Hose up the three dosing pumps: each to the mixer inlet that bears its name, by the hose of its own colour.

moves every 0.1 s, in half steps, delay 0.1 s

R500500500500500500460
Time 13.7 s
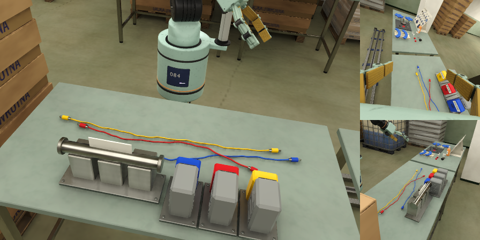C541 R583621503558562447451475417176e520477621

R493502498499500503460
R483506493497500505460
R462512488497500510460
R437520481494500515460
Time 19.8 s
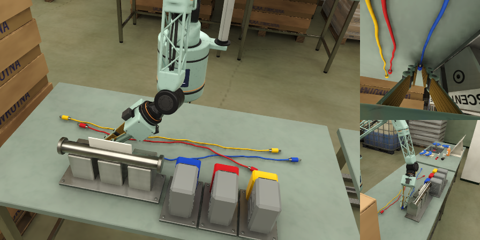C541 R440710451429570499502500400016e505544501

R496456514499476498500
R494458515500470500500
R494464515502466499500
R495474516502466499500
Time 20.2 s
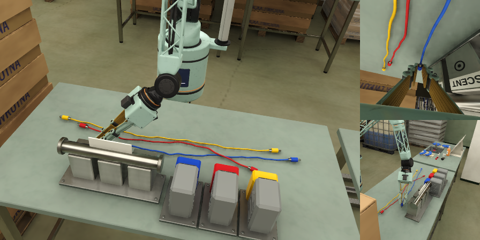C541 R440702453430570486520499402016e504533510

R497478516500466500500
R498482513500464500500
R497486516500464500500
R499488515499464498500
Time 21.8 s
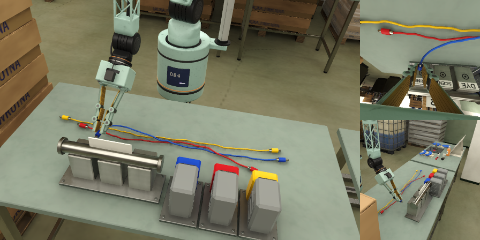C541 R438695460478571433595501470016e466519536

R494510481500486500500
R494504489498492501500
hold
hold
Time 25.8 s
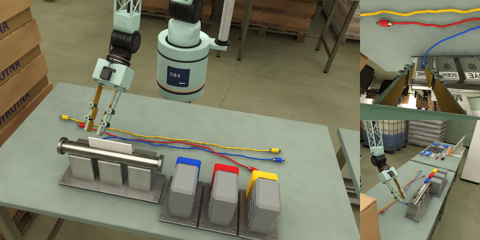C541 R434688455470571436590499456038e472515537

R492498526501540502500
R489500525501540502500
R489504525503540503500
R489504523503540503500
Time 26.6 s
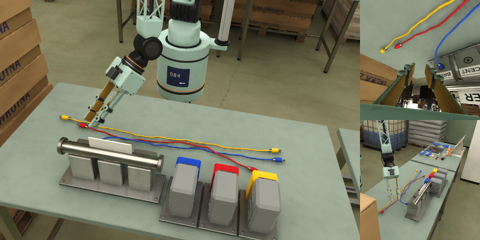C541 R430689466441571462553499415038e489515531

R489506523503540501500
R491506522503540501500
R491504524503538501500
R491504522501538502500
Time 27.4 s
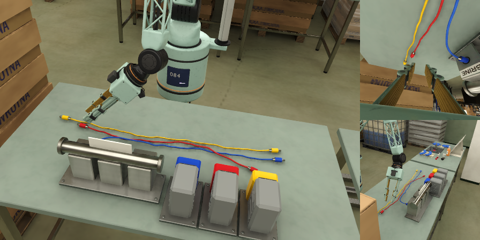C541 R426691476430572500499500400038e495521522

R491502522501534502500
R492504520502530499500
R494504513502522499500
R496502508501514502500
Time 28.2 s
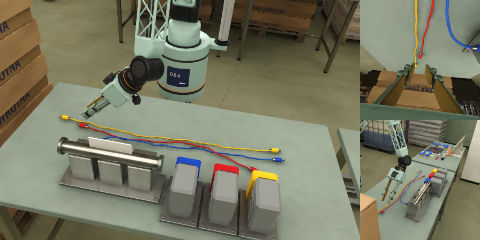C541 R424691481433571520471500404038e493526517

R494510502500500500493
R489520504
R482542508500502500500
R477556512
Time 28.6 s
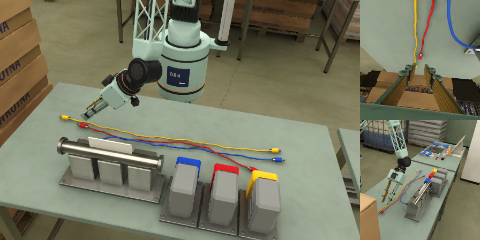C541 R422695482433571520471500404031e492528516

R476560510501502502500
R480554509
R488542502
R490528497497500499500
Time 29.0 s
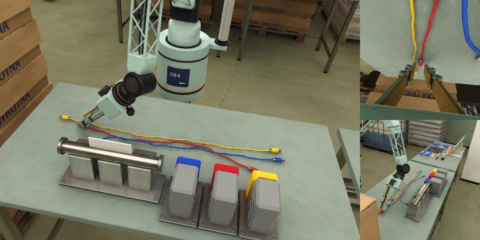C541 R418707484433571522469501405031e486537509

R496518493
R498514494
R501508496
R499502498
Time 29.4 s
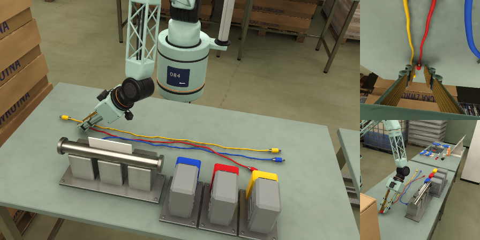C541 R417711483433571522469500405031e485541507

hold
hold
R503500503500498500500
R504500505500498500469
R504500505
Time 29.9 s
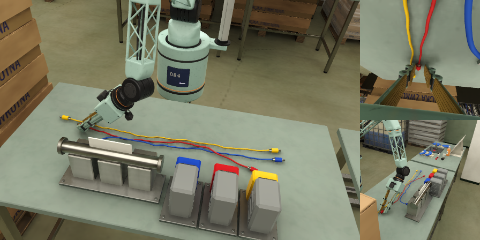C541 R417711483433571521470500405031e485541507

hold
hold
hold
hold
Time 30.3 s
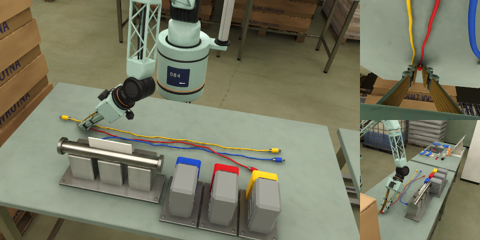C541 R417711483433571521470500405017e485540507

hold
hold
R502488499500496500500
R504474499500490500500
R513456494500482500500
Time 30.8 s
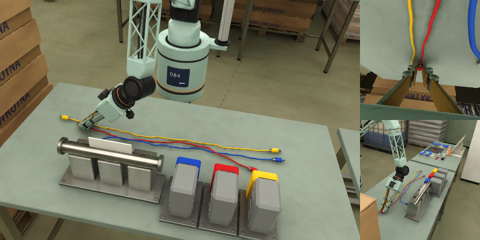C541 R418709483433571520472500404016e485540507

R521448489500474500500
R533450487500468500500
R543462483500466500500
R554478478502464499500
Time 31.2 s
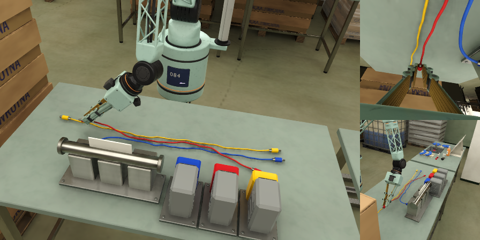C541 R423699481430571505493499400016e490529515

R561486475502464499500
R563492474500464500500
R563494474499464498500
R563496474499464498500
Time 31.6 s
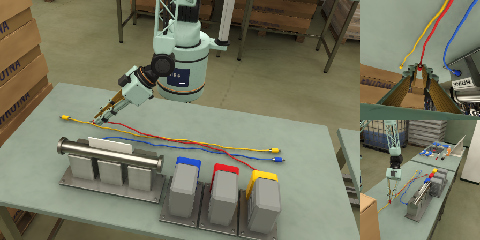C541 R436696476431571486520500402016e499523519

R563494474499462498500
R565494474499462498500
R564494476501462497500
R563494474501462497500
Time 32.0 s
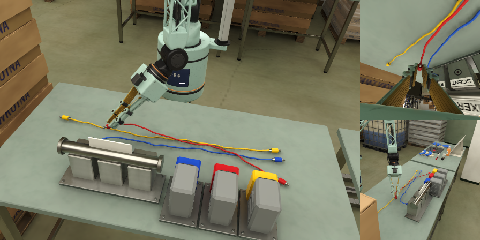C541 R450695470437571468546501411016e506520522

R563494474501462496500
R565494474499462496500
R563494474499462498500
R562494473499462498500
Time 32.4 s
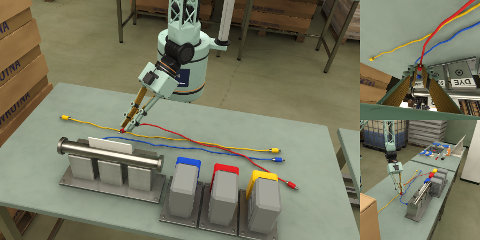C541 R465694465448571452568501427016e510517525

R563494474499462498500
R565494474499462496500
R562496471499460496500
R554500467501460496500
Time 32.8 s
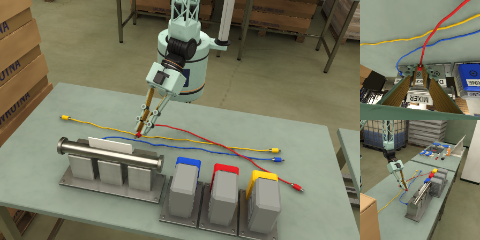C541 R479692459463571440585501448016e511516526

R542506461501460496500
R524514454499464496500
R507522453499468496500
R498520463499476498500
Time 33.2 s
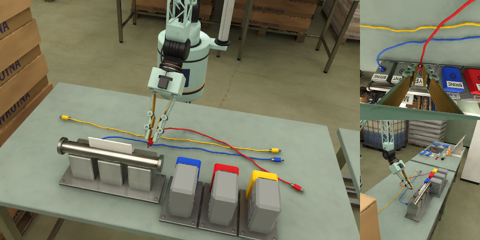C541 R487694451480572433596501472016e507516526

R494512475499484498500
R494504487
hold
hold
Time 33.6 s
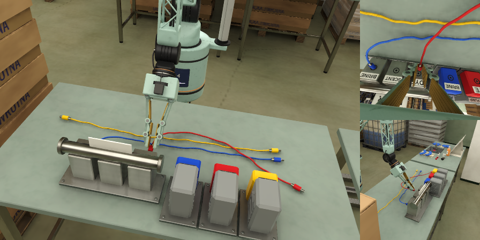C541 R486697446487572432598500481016e501519523

hold
R496500487
R494500475500498500500
R491502467
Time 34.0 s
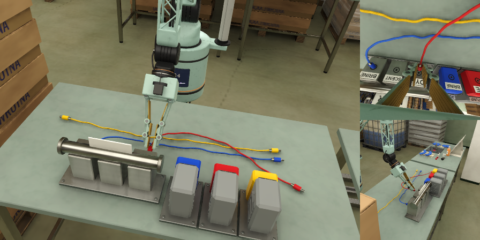C541 R486697445487572431598500481016e500520523

R491498467
R493498473
R494498481
R496500487
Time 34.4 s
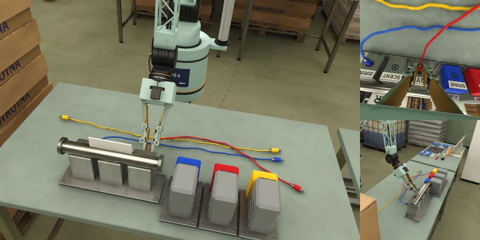C541 R484697438488572432598500482016e499521522

R495500485
R495500479496502501500
R493500473
R492500471494500502500
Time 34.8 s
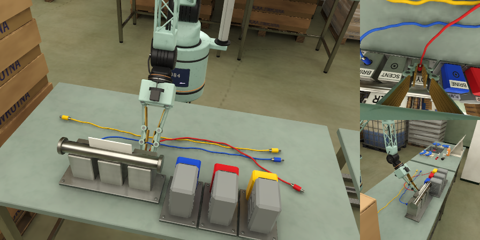C541 R484697437488572432598500482016e499521522

R492498463
R491500461
R492500463
R494498477
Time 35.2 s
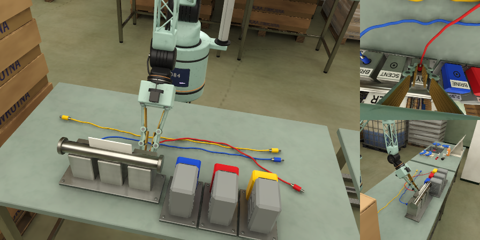C541 R484697435488573433599500483016e499521522

R496500487492500501500
R496500495494500502500
R499498503498502501500
R499498504
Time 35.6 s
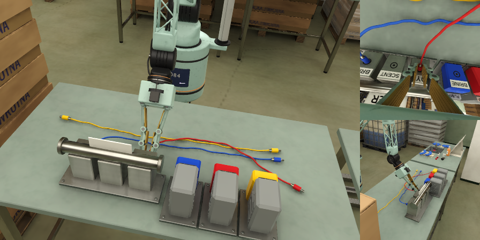C541 R484697435488572432599500483016e499521521

hold
hold
R497498503500500500522
hold
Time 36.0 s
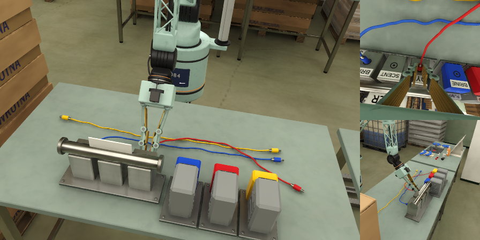C541 R484697435488572432598500482016e499522521

R498498501
hold
R501500502
R500498506
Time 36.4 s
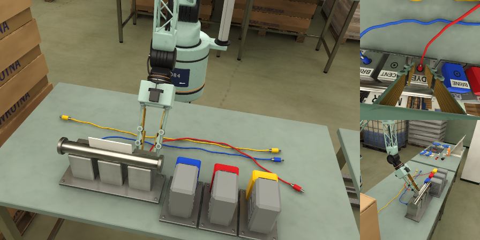C541 R484697435488572432598500483038e499521521

R502490512500504500500
R502480518500508500500
R497464535500516500500
R487456549500526500500
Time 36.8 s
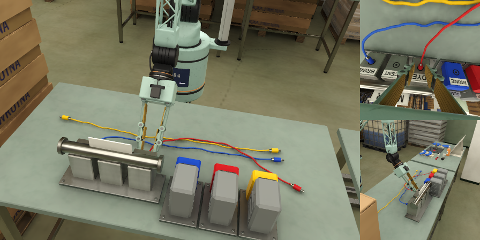C541 R484694439485572432598500478038e500519524

R468464555501532502500
R446482552503538501500
R431498546503540501500
R427504548501540502500
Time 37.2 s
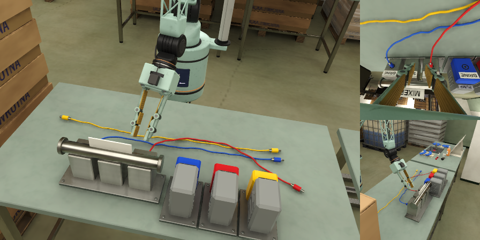C541 R475687450470572437590499456038e504512531

R425506547501542504500
R423506547501542504500
R425504547501542504500
R422506545501542502500
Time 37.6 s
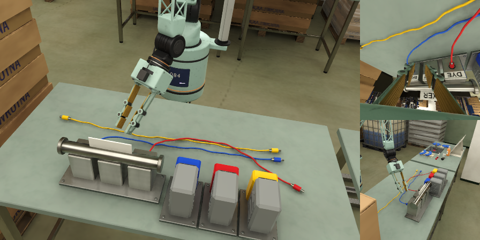C541 R460688459454572448574499433038e503512531

R424506545503542501500
R425506547503542503500
R425506547501542504500
R425506547501542504500
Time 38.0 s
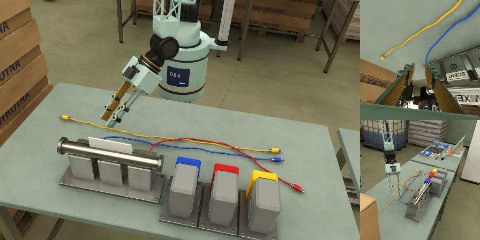C541 R443689469441572463552499414038e499514530

R425506547501542504500
R427506546503542503500
R425506547503540501500
R424504545501540502500
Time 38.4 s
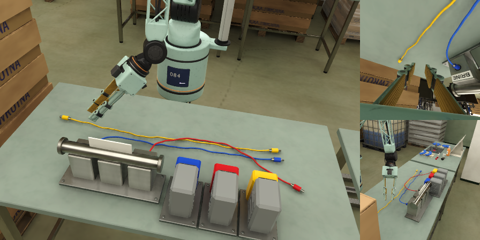C541 R428690479433572482525499403038e494516528

R424504545501542504500
R429506545501540504500
R432504542501536504500
R439504538501532502500
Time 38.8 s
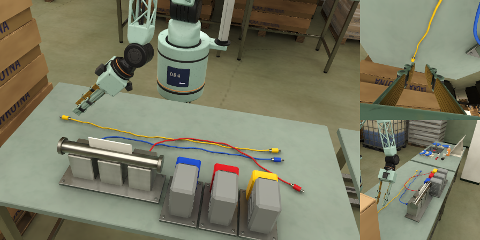C541 R412691488430572502496499400038e485519527

R458504525501524502500
R474500517501516502500
R488500508
hold
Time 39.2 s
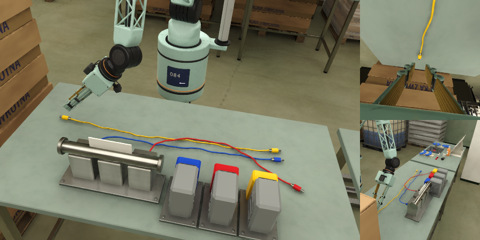C541 R404691493432572513481500402038e478522526

hold
hold
R496508501
R491520503501502502500
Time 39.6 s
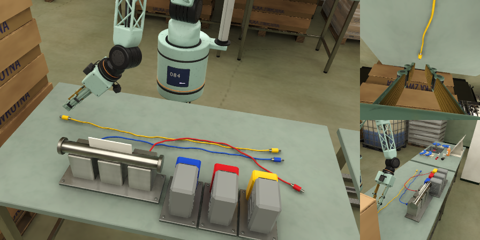C541 R403692494431571513481500402038e478523526

R479542507
R473558507500504500500
R472566510
R477564508500502500500
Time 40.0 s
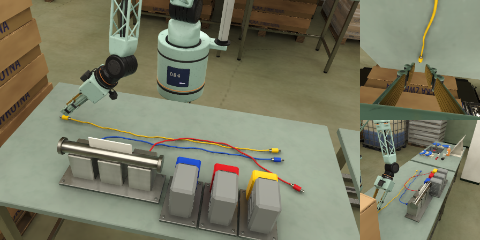C541 R398701495431571516478500402038e473529521

R485548507
R492530503
R498512501
hold
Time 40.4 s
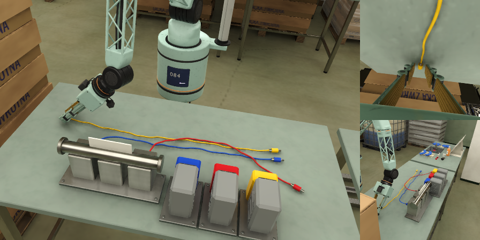C541 R396711496431571516477500403038e468538515

hold
R501500502500500500462
hold
hold
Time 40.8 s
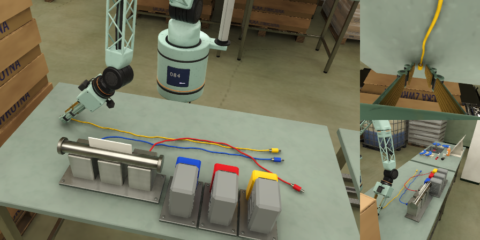C541 R396711496431571516478500403038e468538515

hold
hold
hold
hold
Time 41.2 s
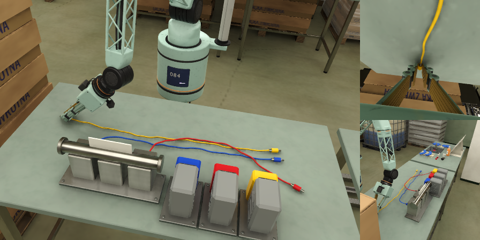C541 R396711496431571516478500403016e468538515

hold
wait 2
R501488497500496500500
R505472496500490500500
R514454491500480500500
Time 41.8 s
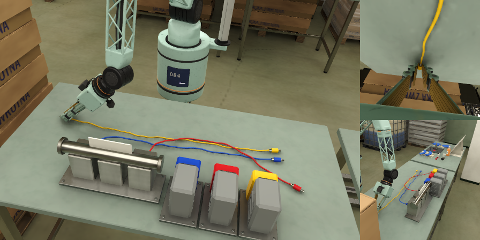C541 R396710496431571515479500402016e468537515

R522444484499472498500
R537450479499468498500
R548464473500464500500
R558480466500462500500
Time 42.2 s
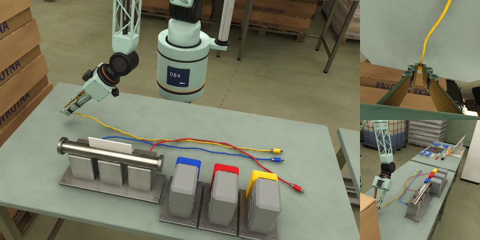C541 R401699493430571502498500400016e473526523

R564488464500462500500
R566492463500462500500
R565494461499462498500
R566494463499460498500
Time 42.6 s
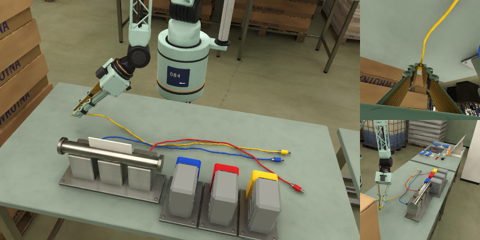C541 R414696486431570482526501403016e481522526

R566494463499460496500
R566494463499460496500
R566494463499460498500
R565494461499460498500
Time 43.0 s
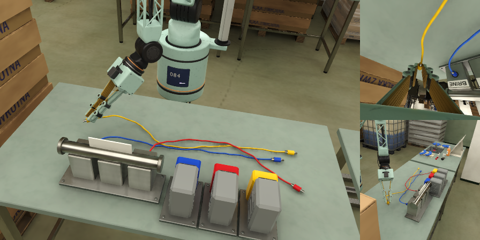C541 R428695478439571464552501415016e486519528

R565494461499460496500
R566494463499460496500
R565492461499460496500
R565494461499460498500
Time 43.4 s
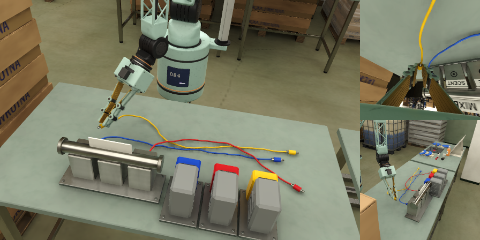C541 R443693470452571448574501432016e488517529

R563494462499460498500
R557498457497458497500
R548504454499458496500
R529514448499462496500
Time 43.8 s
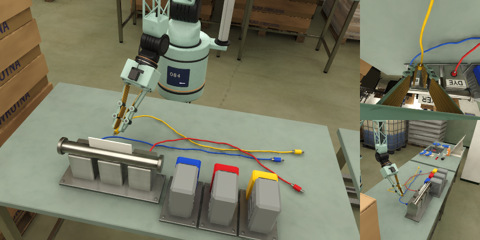C541 R457692462467571437590502456016e489515530

R514522447499466496500
R498522456499474496500
R494514470497482497500
R494506487
